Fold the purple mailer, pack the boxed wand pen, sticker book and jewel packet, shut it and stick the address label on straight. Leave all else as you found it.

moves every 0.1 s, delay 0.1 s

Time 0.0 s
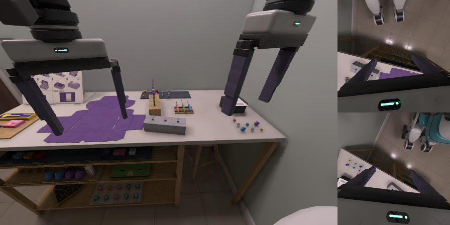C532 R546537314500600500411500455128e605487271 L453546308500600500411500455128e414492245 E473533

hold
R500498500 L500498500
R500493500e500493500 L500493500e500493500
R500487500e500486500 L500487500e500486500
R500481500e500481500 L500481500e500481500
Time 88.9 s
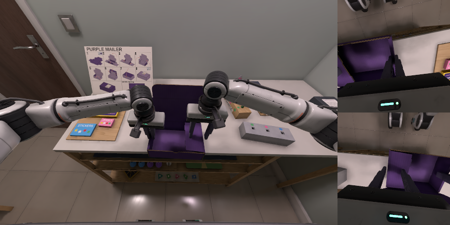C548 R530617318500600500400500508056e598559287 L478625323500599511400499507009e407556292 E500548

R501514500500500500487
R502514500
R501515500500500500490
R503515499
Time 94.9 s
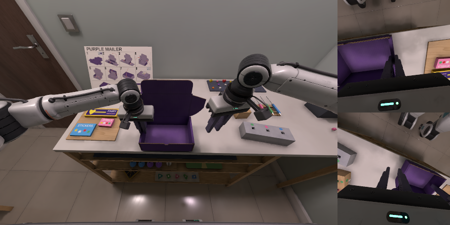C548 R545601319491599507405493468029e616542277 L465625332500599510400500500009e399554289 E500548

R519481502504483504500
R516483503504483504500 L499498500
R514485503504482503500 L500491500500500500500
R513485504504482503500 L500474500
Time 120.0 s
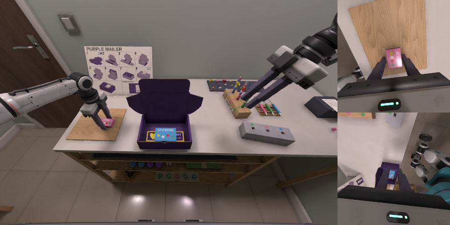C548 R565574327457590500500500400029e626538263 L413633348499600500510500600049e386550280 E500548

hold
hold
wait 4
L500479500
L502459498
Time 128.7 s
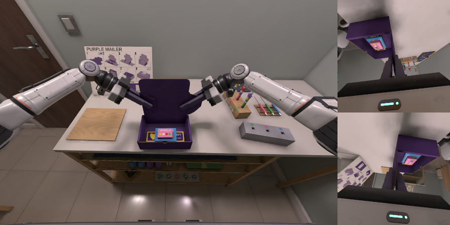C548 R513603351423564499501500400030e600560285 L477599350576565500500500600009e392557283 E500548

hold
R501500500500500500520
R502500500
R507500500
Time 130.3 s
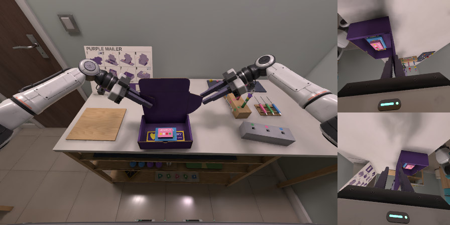C548 R535601359423564499501500400037e601557286 L477599350576565500500500600009e392557283 E500548

R491503486
R487501479
R481501479e513502488
R477501483e507500494
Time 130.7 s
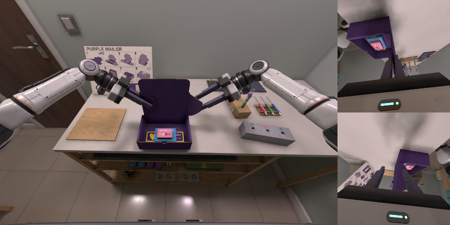C548 R530602353423564500500500400066e606559281 L477599349576565499501500600009e392557283 E500548

R475500487
R473500490
R469500494
R467500500500500500460
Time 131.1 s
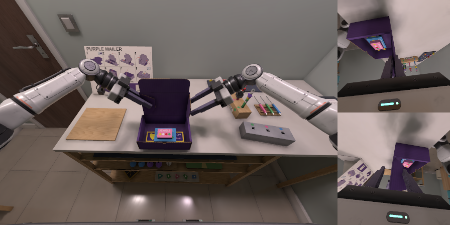C548 R519602348423564500500500400067e605560282 L477599350576565500500500600009e392557283 E500548

R474500502500500500460
R485500504500501501460
R493499505500501501460
R497499505500500500464
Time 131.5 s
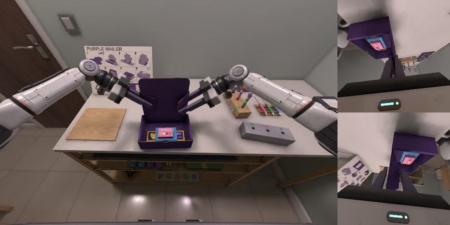C548 R510602349423564500500500400028e600560285 L477599350576565500500500600009e392557283 E500548

R498500503
hold
R500500500
hold
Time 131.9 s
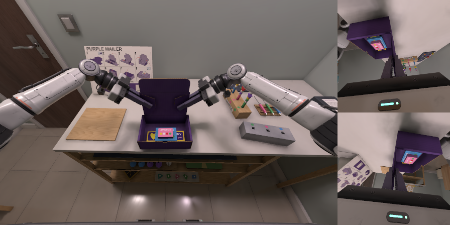C548 R509602350423564499501500400009e599560286 L477599350576565499501500600009e392557283 E500548

hold
hold
hold
L500500501500499500535
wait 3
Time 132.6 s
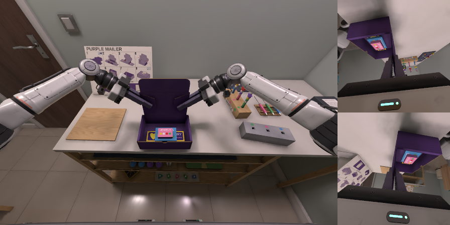C548 R509602350423564499501500400009e599560286 L477599350576565499501500600021e392557283 E500548

hold
hold
L501493501501499504508
L502480502504498511500
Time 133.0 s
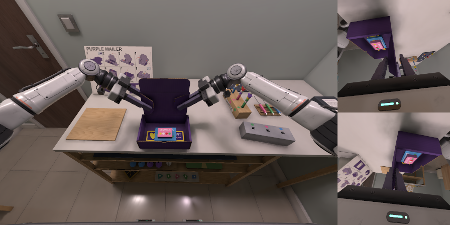C548 R509602350423564499501500400009e600560286 L477598350575567500500500600052e392556283 E500548

L505468502506497516500
L505466501506497517500
L506467501506497517500
L506467501506497518500e516462515
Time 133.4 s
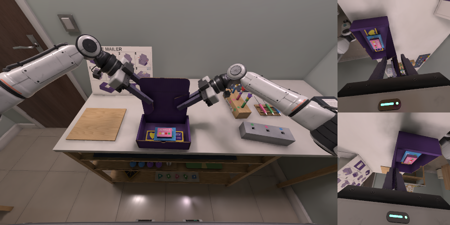C548 R509602350423564500500500400009e599560286 L480584351556582510496490599052e394543288 E500548

L507466501505497518500e521460514
L507463502505498518500
L507463504506498518500
L508462505506497518500
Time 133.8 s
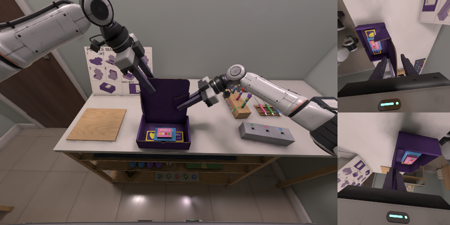C548 R509603350423564500500500400009e599561286 L483569352532593519497481598052e405527294 E500548

L511469510506497517500
L517481519506498517500
L519500522505498516500
L518518518504498513500
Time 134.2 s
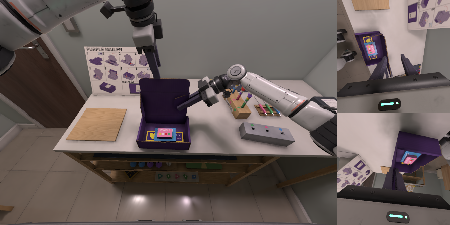C548 R509603350423564500500500400009e599561286 L489561359507596528499472596052e425516298 E500548

L511522506502499508500
L506518491499500503500
L506519482495500500500e496505500
L506522478491500499500
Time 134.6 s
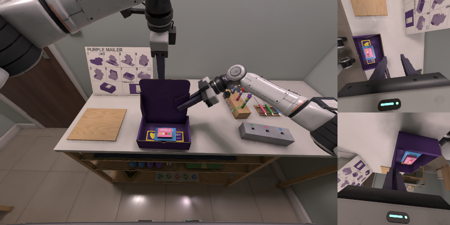C548 R509603349424565499501500400009e600561286 L492566357498596526500474596051e431516299 E500548

L501517480490500499515
L500520483489500499500
L501527488488500499500
L501533489485500499500
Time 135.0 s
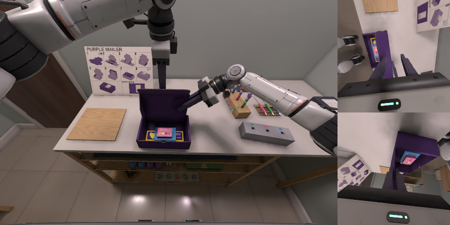C548 R509603349424565498503501400010e599561286 L492573350498599512499488599064e432520300 E500548

L501531490487500499500
L501525492
L501519493498500499487
L501516493
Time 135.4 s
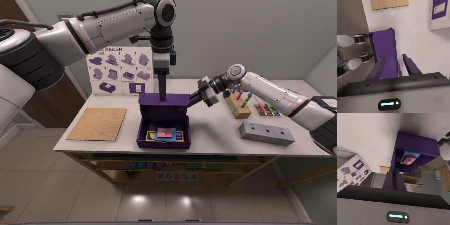C548 R509603349424564499502501400009e599560286 L492582347499600500499500600065e434525301 E500548

L500514494
L499510496
R500500501500502500540 L499506497
R500500501500501500540
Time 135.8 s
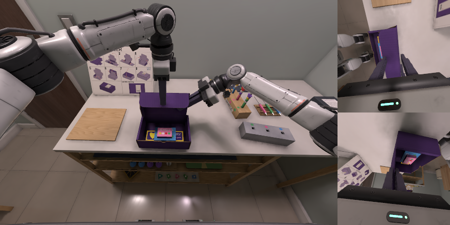C548 R509603349423564500501500400009e600561285 L492585345499600499499501600052e432527301 E500548

R500500501499501500540
R500500501499501500540
R500500501500501500540 L500503500
R500500500500500500540
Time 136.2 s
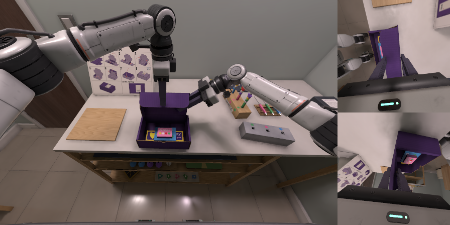C548 R509602350423564500500500400045e600561286 L492586344499600499499501600052e432527301 E500548

R500500500500500500540
R500500500500500500540
R500500500500500500540
R500501500500500500540
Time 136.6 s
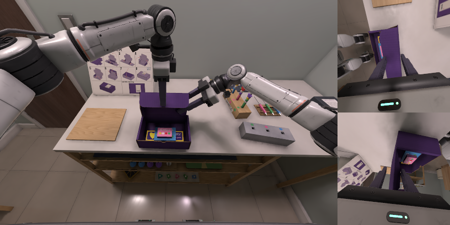C548 R509602350423564500501500400074e600560286 L492586344499600499499501600052e432527301 E500548

R500501501500500500540
R500501500500500500536
R500500500
hold
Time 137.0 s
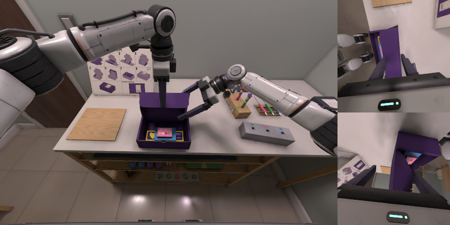C548 R509602350423564500501500400128e600561285 L492586344499600499499501600052e432527301 E500548

R506500500
R517500498
R530501497
R541501498e520494487
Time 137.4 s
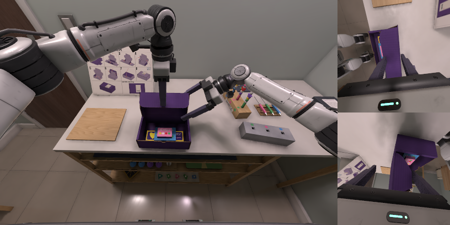C548 R516602349423564500501501400128e603561283 L492586344499600499499501600052e432527301 E500548

R540501493500500496460
R529502484500501489460 L500502501
R516504476500500485460
R508504474501500483460
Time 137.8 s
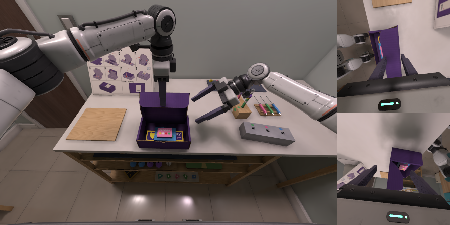C548 R529603343432574501500501400101e612555277 L492586344499600499499501600052e432527301 E500548

R504505474500500483460
R502504474500500483472
R502505474501500483500
R502505474501500483500
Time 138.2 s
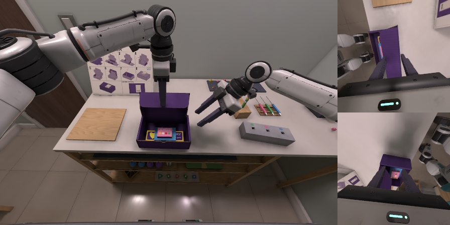C548 R531605331453588503500503400060e615550276 L492586344499600499499501600052e432527301 E500548

R494511479500500485500
R480520486500500490500
R478520492500499494500
R488510496
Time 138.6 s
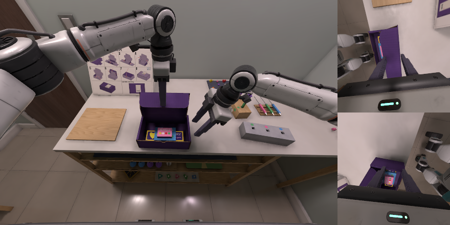C548 R525612324469595504500504400060e609550281 L492586344499600499499501600052e432527301 E500548

hold
hold
R498508500500502501500
R496516500500504500500e499504500 L500502500e498497500
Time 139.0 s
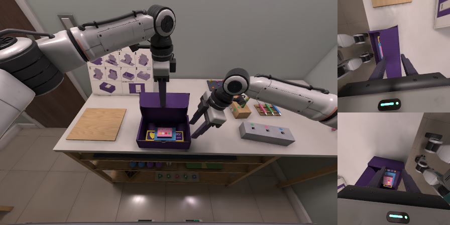C548 R524613324469595504499504400060e609551282 L492586344499600499499501600052e432527301 E500548

R497517499500503500500e499503500 L500503496501502500500
R499513500 L499505492501504500500
R501509500 L499508489500503500500
L499511488
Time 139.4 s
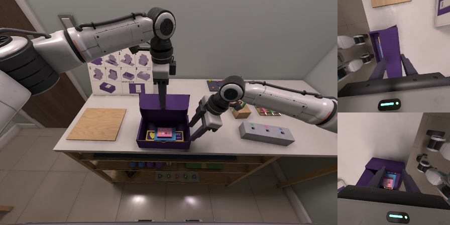C548 R523617324468595505497504400060e608552282 L492587342499600500503500600052e429528302 E500548

L499516484
L499520481
L499521480502500500500
L499523482504500500500
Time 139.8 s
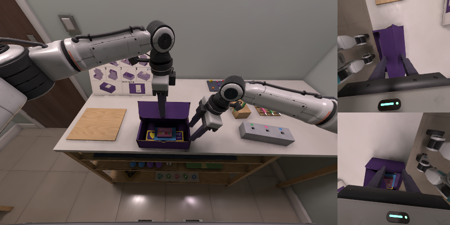C548 R523617324468595504497503400060e608552282 L492594334500600502503498600054e424531301 E500548

L498524484509500500500
L498524486513500500500
L498524488516500500500e487504497
L498523490516500500500e491504498
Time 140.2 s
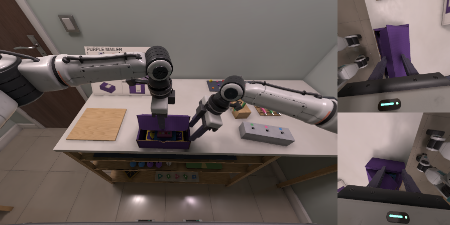C548 R523618324468595504497503400060e608552282 L492603327500598521503479598054e418534300 E500548

L499520493515500500500e494506499
L499516495513500499500e497506500
L499513498510500500500
L499510499507500500500
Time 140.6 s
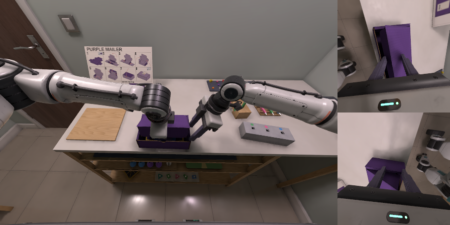C548 R523617324468595504497503400060e608552282 L491609324501591541503459591054e417536299 E500548

L499509499505500500500
L499508499504500500500
L499506500
hold
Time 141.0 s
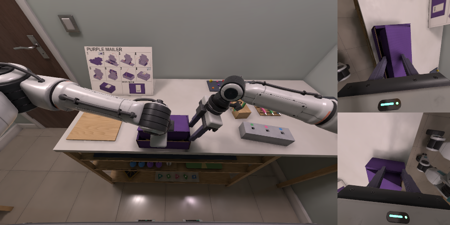C548 R523618324468595504497503400060e608552282 L491611323501588547503453588054e417538299 E500548

hold
L499502496497500500512
L499502490495500500526
L499503487493500501500
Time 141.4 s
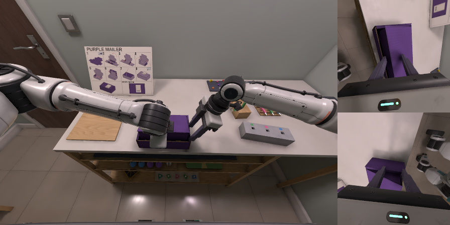C548 R523618324468595504497503400060e608552282 L491612321501589545503455589054e417538299 E500548

L500504488491500501531
L500506489490500501500
L499507492490500500500
L500507493490500500500
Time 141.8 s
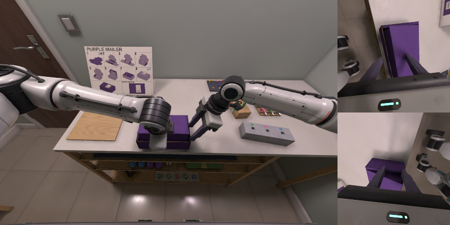C548 R523618324468595504497503400060e608552282 L491614316501595532503468595085e416539299 E500548

L500508493490500500500
L500509494492501501500
L500510496495500501500
L500513497497500500500
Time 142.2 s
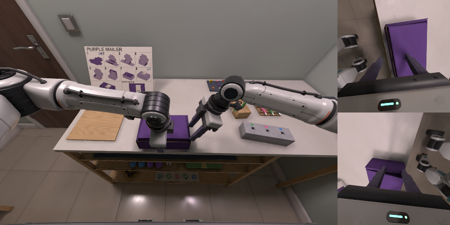C548 R523618324468595504497503400060e608552282 L491617314500598522504478598085e417541299 E500548

L500514499
L500509500
hold
hold
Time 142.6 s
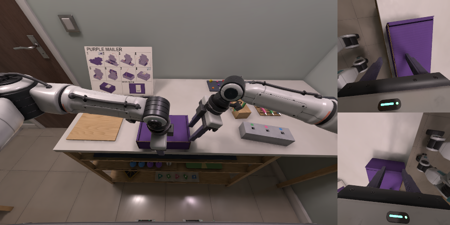C548 R523618324468595504497503400060e608552282 L491621313500598521503479598085e416543299 E500548

R504488501502500498500 L498482502499500500500e496488500
R509471503504501497464 L493465504498500499505e488477498
R517467508510501496500 L480470510497500496500
R526478511514502494500 L466487516495500494500
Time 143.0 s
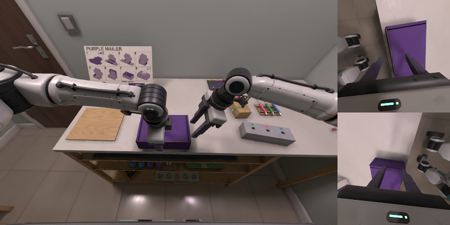C548 R527608325471595511496510401060e611547281 L487610315503598519503481598085e410536297 E500548

R530487513515502493500 L460497519494500493500
R531491513515502493500 L459501519493500493500
R532492513516502493500 L459502519493499493500
R532491513516502493500 L459501519494499492500
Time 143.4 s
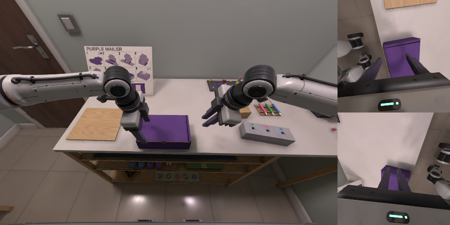C548 R540603331481592534495534406024e619544272 L469610323514599509501491600090e392539286 E500548

R531492513515502493500 L459501519494500492500
R531492513515502493500 L461505518494500493500
R531492513516502493500 L475518515496500495500
R532492513516502493500 L490532509498500497500e500510499
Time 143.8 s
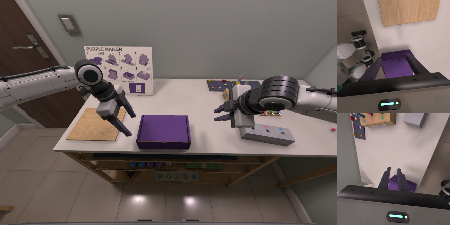C548 R554599337492583555497555417024e625544263 L454613331525597500500499600090e383542279 E500548

R531492513515502494500 L503541504499500499500
R529492512514502494500 L511542501
R518495508509501496500 L519529499
L525513500
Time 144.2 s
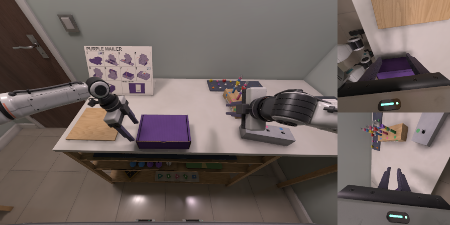C548 R565596342499571570500570429024e630543255 L458629331526597499500501600090e387548282 E500548

L528503500
L531501499
L536500500
L540500500
